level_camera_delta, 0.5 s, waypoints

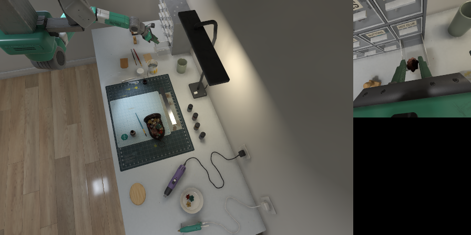R -75 1036 1113, 64 74 19, 29 0 -96, 32. Base. Camera 1163, 7 91 41, 100 -8 0

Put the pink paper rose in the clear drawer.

R574560517499499505499 B500500500
